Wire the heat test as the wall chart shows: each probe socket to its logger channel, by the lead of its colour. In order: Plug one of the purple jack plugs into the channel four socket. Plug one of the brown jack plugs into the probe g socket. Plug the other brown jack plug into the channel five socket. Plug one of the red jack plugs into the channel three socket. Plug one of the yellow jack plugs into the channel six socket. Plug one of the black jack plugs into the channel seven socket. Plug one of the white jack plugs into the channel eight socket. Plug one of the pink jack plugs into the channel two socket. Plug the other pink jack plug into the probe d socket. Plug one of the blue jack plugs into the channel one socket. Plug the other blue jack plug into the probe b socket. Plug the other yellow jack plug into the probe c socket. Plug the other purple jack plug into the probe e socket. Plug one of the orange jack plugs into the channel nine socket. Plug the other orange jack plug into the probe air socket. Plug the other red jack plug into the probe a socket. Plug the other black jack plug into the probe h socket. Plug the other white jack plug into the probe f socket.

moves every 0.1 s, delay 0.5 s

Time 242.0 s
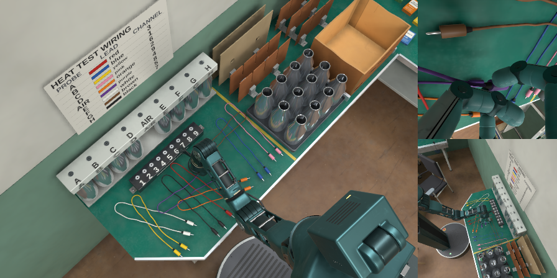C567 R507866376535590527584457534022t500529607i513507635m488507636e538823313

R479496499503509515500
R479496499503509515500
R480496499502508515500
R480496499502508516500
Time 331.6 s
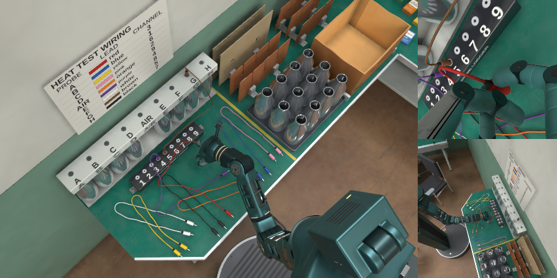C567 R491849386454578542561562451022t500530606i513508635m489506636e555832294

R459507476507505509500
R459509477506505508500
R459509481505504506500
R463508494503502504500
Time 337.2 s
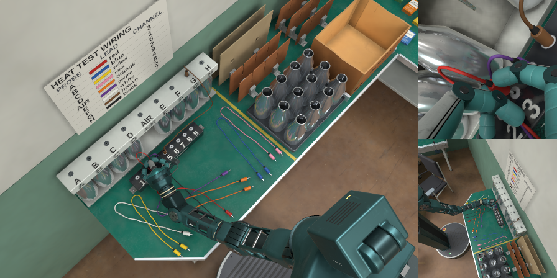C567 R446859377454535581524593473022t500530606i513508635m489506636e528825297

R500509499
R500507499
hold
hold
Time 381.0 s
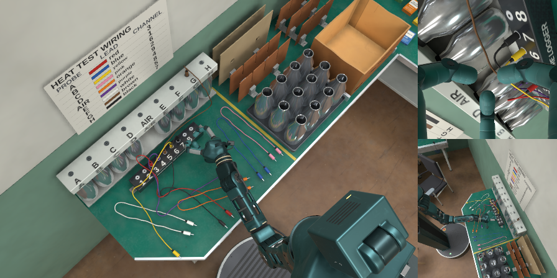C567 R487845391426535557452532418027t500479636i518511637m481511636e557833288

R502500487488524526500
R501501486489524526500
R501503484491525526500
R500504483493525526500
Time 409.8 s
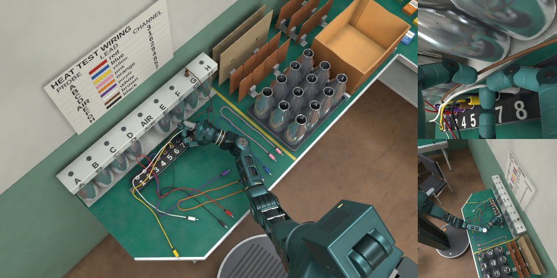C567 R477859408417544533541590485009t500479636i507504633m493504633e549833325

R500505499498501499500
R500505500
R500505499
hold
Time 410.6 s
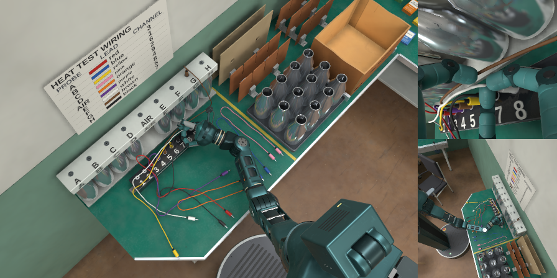C567 R477859408417545534542589483009t500479636i507504634m493504634e549834324

R511499496499499499500t500499500i516509503m485509503
R521494493499499498500t500499500i507504501m494504501
R530493492498499494500i500500501m500500499
R534494493496498489500i497498500m503498500
R534498496494499485500
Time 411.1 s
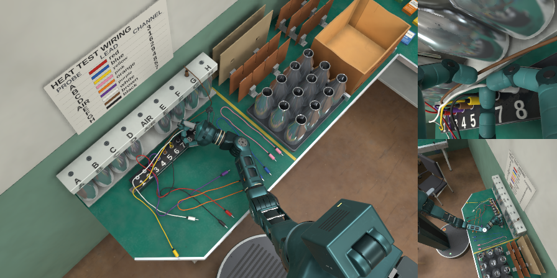C567 R477859407418546533542589483014t500480636i511506635m489506635e550835323

R533502498493500483500m501499500
R532503498493501483500
R531503498493502483500
R531503498493502483500
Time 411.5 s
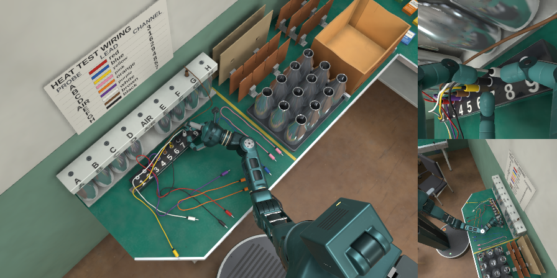C567 R487857405420552531549585482029t500479636i520512637m480512636e555838319

R530503497493502483500
R530504496493503483500
R529503496493503483500
R528502496493503483500
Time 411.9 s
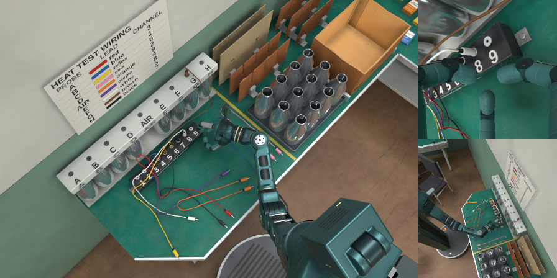C567 R502858403436573525568568473026t500479636i519511637m482511637e558838319

R528502495493504483500
R528503494492504484500
R528503494493504484500
R527502494493504483500
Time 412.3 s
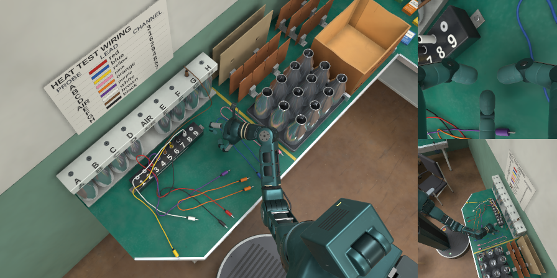C567 R516860401458589519581546464026t500479636i518511637m482511636e559836322

R527502493493504483500
R527502493493504483500
R526502492493505483500
R526503492493505483500
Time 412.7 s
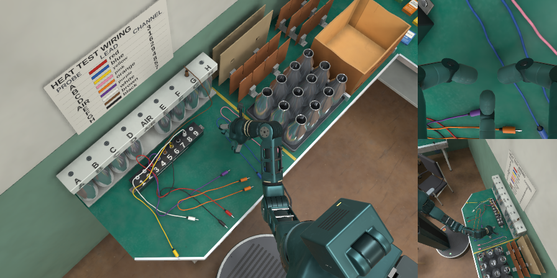C567 R530861399482598510587520456026t500479636i518511637m482511636e559834325

R526503492493505484500
R526504492493505484500
R525506492493504483500
R523508493493504484500
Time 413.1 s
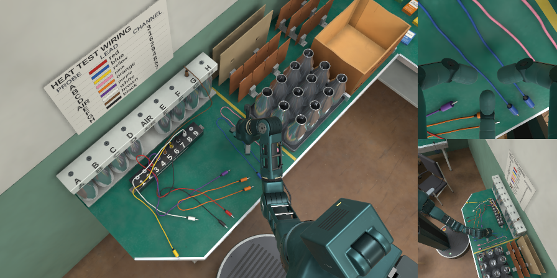C567 R544863395511599498585490448026t500479636i518511637m482511636e558833328

R520509494493504485500
R516508495495503488500
R510506496497502492500
R505503498498501496500
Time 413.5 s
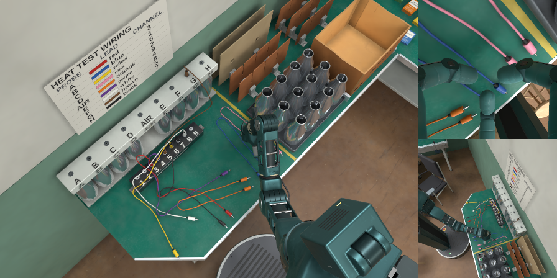C567 R555864391531594487577467445026t500479636i518511637m482511636e557831329

hold
R500500500
hold
Rt500505505
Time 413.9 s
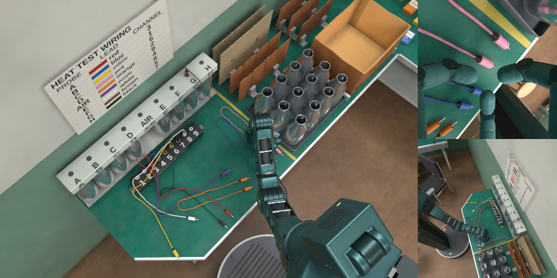C567 R564867389548584477565448445026t500479636i518511637m482511636e555831330

Rt500508508
Rt500513501
Rt500521489
Rt500521488
Rt500519486
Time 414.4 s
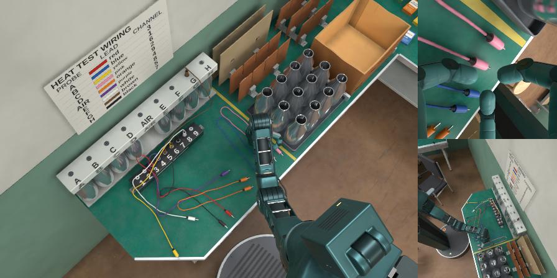C567 R564868388550583476564446445025t500480638i518511637m482511636e555831330

Rt500517484
Rt500516483
Rt500514485
Rt500512487
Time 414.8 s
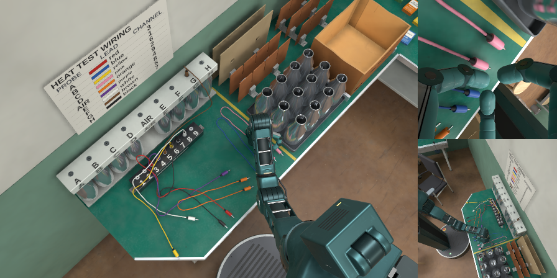C567 R564868388550583476564446445013t500502633i518511637m482511636e555831330

Rt500507492
Rt500504496
hold
R500501500
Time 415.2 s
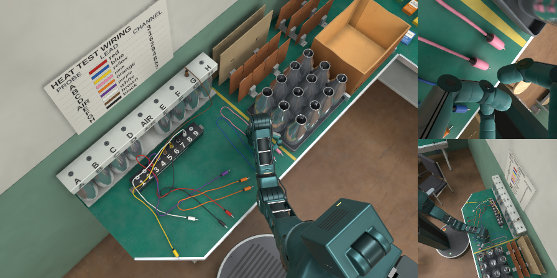C567 R564868388550583476564446445027t500522614i518511637m482511636e555831330

R500508500502501499500
R500515501503502498500
R500519501504502497500
R500520501504502497500t500499498
R500517500
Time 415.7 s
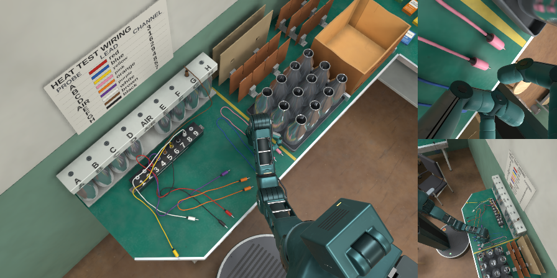C567 R564868388550583476564446445032t500530607i518511637m482511636e555831330

R500513500
R500508499
hold
R500502500t500501501
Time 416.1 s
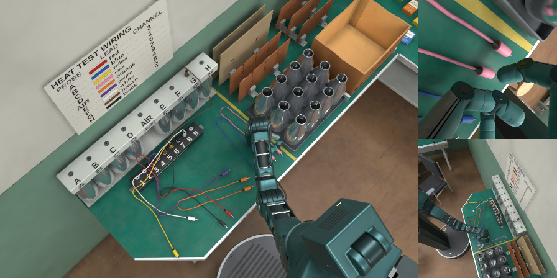C567 R565875389552582478560446441032t500530606i518511637m482511636e555833327

Rt500501502
Ri493496502m507496502
hold
Rt500499498i488493492m507496502
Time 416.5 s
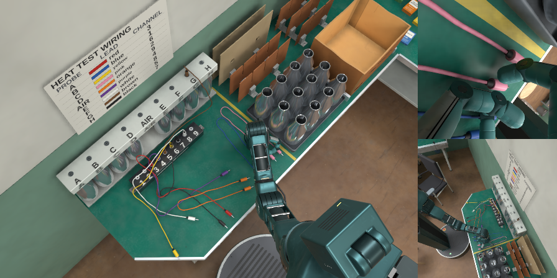C567 R565879389553582479560446440031t500529604i518511637m482510635e555833326

Ri488493490m507496502
Ri488493490m512493490
Ri488493489
hold
hold
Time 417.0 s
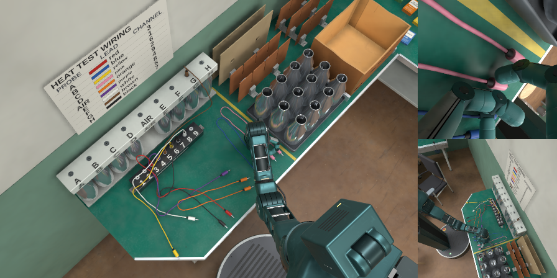C567 R565879388553582479560447440025t500530606i513508639m486508636e555833326

Rt500501501m513492491
Rt500501502
hold
hold
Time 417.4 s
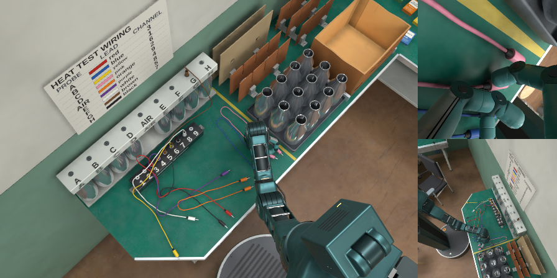C567 R565879389553582479560447440024t500529604i512507636m485509636e555833326

R500493500t500499498
R500484500
R500480501
R500482500
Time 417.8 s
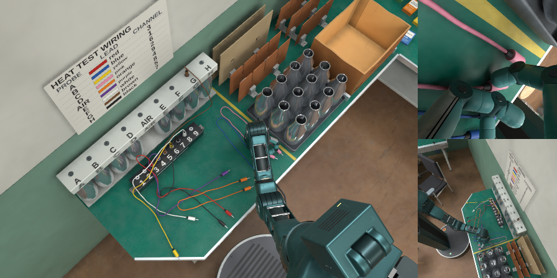C567 R565879389553582479560447440024t500529606i512507635m484509636e555833326

R500489500
R500496500
hold
hold
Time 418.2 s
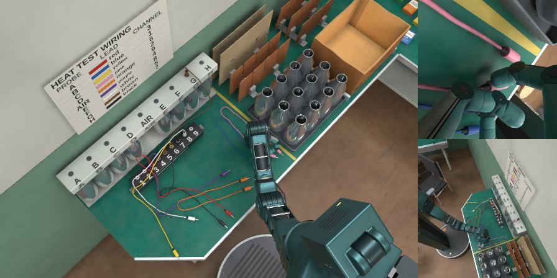C567 R565874389553582479560447440024t500529604i511507635m484509636e555833327

R494496498502500503500
R487492496504499507500
R479491494506497510500
R472493493507497513500t500500499
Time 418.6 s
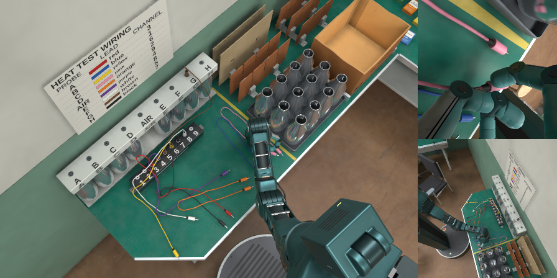C567 R565871389553582479560447440024t500529604i511507635m484509636e555832328

R470495492508497515500
R470496492509496516500
R470496492509496516500t500500501
R470496491508496516500
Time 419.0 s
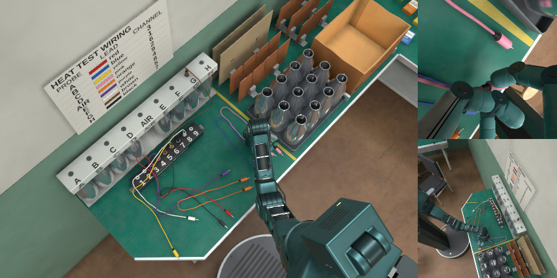C567 R559868387545588485566456439023t500529604i511507635m484509636e555834325

R470497489508496516500t500501502
R470497489508496516500
R471497488507495516500
R470497487507495516500
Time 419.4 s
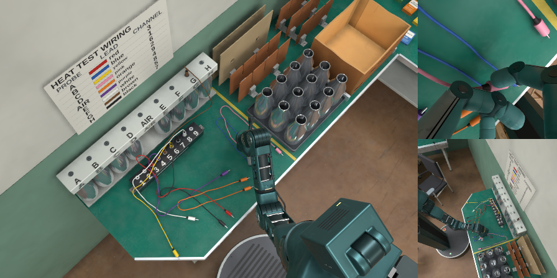C567 R545866384524597500577481438023t500529603i511507635m484509636e555839317

R469497486507495516500
R468497485507495516500
R467495484507495517500
R467494483507495517500
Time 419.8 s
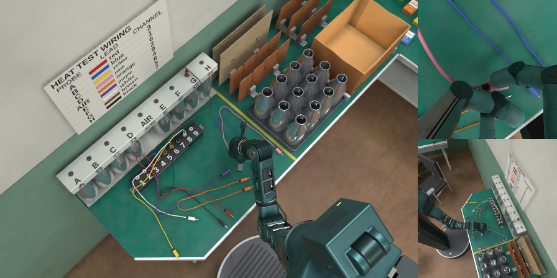C567 R531865380499599512582508443024t500529605i511507635m484509636e557843308

R466493483508496517500
R464492482508497517500
R463491481507498517500
R462490481508498517500
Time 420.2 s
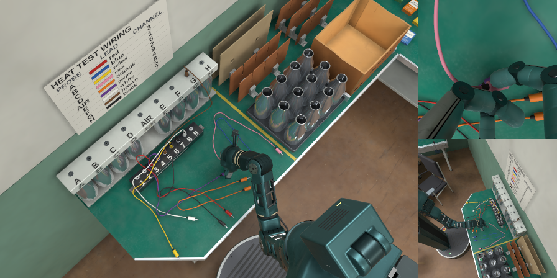C567 R516863374474594522581534452024t500530605i511507635m484509636e558846296

R461489480508499517500
R460488479508500516500
R461488479508502516500
R463490479508503515500
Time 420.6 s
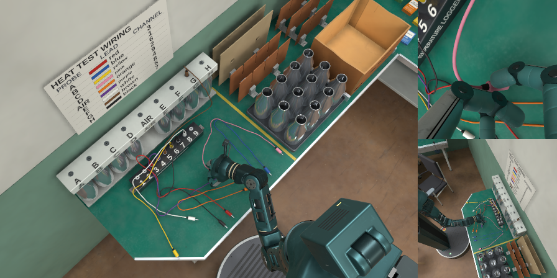C567 R499859366451581530571558461024t500530605i511506635m484509636e560848284

R464491480508504513500
R466491481507504512500
R473493485505504510500
R479493489504503508500
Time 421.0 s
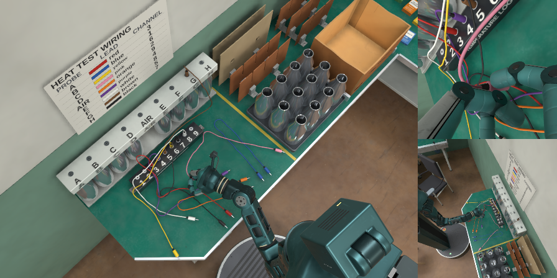C567 R481853357433563540555578469024t500530605i511506634m484509636e564848276

R482495492504503506500
R481496493503504505500
R474496494503507507500
R468497498503511507500
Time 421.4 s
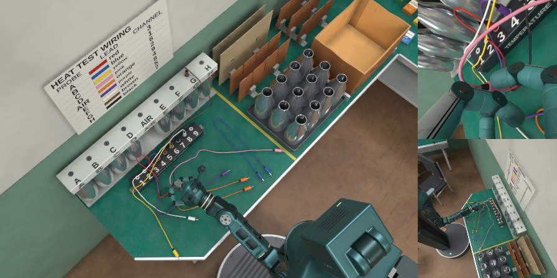C567 R467850349427546550539589474024t500530605i511506634m484509637e566848275

R468502509500515505500
R472507520497517502500
R477510527494516499500
R482512530493513498500
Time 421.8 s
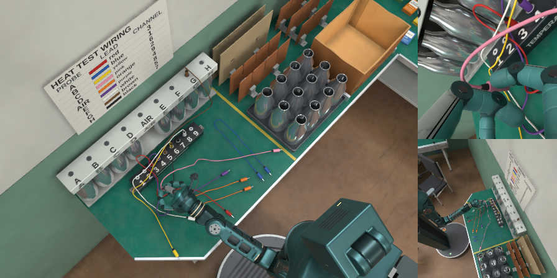C567 R457847347427537557528593476024t500529605i511506634m484509637e562848278

R486513528495508498500
R490513524
R494510520
R497508516500500500500
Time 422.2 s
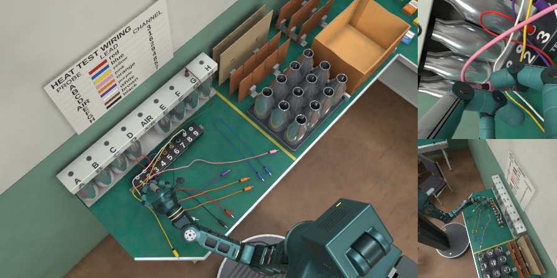C567 R444851356443538573518592466024t500530605i511506634m484509637e545846285

R499506514
R500504511
R501502506
hold
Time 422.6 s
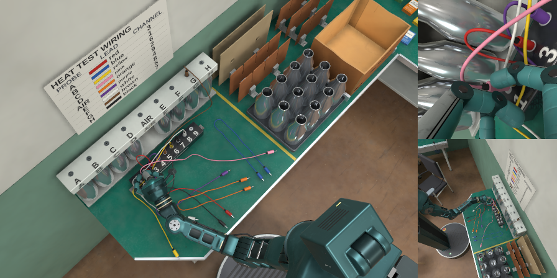C567 R441855365447541574517591463024t500530605i511506634m484509637e535843290

hold
hold
R498501499
R496502499
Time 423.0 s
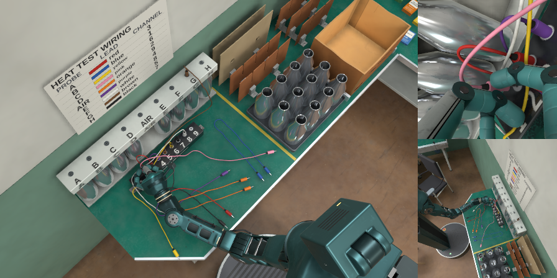C567 R440857370447540574517591463024t500530605i511506634m484509637e533842292

R497503500
R499504500
R502505501
R503505501
R503506501
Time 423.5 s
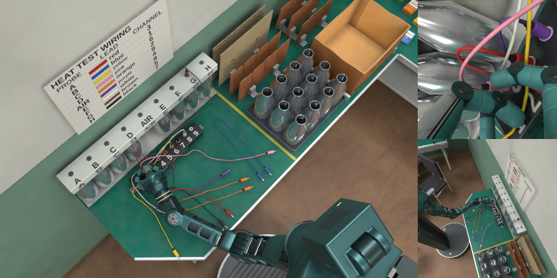C567 R440858370447540574517591463024t500530605i511506634m484509637e533842292

R503507501
R502508501
R501510500
hold
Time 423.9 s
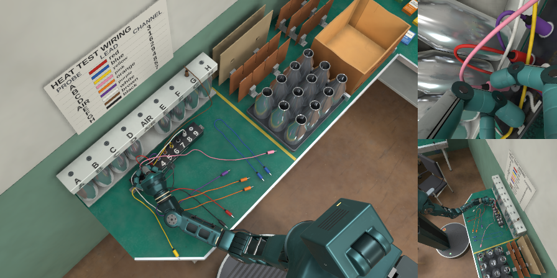C567 R440859370447540574517591463024t500529605i511506634m485509636e533842293

hold
hold
R500504499t500489513i499499503m505497502
R500501499499500498500t500463529i504503504m500500502
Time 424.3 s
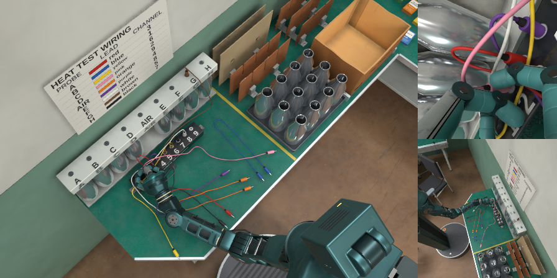C567 R441861370447540575516592463022t500530605i510506634m486508635e533842293

R500497497499500494500t500453528i510506503m495503502
R500493495499500491500t500463517i510506501m494503500
R501489494500500494500t500476506i509505500m495503499
R502490495t500483503i502501499m498501499
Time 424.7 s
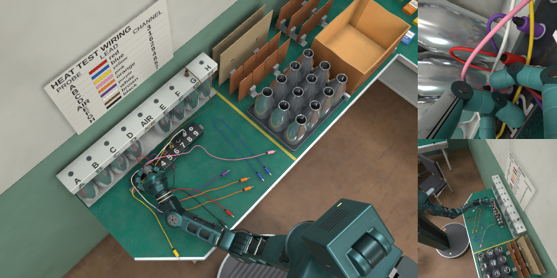C567 R441861370447540575516591463022t500529606i510506634m486508635e532842293

R501491499t500489502i498499499m500500499
R498493503t500500501
R496496506t500506500
R496499507
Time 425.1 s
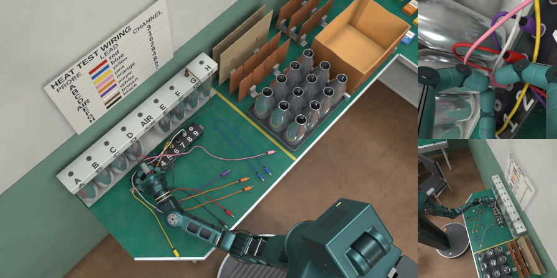C567 R441859369451545574524589462023t500484635i519511638m482510637e534842291

hold
hold
hold
Ri498499501m502499501
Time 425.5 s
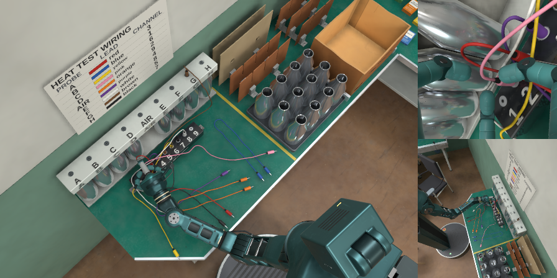C567 R441856369451546574525589462030t500474637i519511637m481511636e533842292

Ri497499501
Rm503499501
Ri497498499m503498499
Ri496498499m503498499
Rm504498499
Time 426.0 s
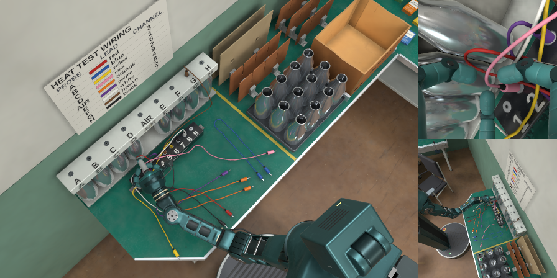C567 R440856370451546574525589462026t500478637i518511637m482511637e532842292

Ri496498499
Ri496498499m503498499
Ri496498499m504498499
Ri496498498m504498498
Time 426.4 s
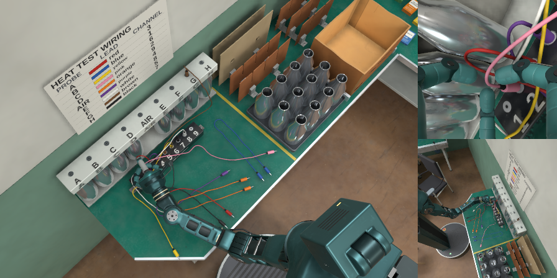C567 R440856370451546574525589462021t500479637i515509637m485509637e532842292

Ri496498498
Ri496498498m504498499
Ri496498498m503498499
Rm504498499
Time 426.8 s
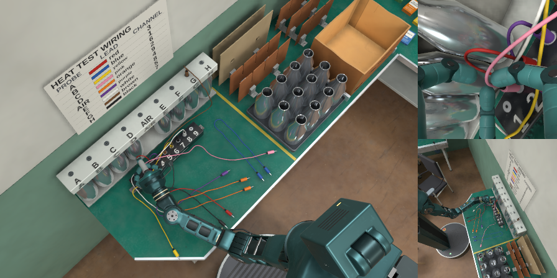C567 R440856370451546574525589462015t500479637i511506636m488507636e532842292

R500504500i496498498m504498498
R500510501i496498497
R500515501m504498497
R500518500i496498498
R499518500
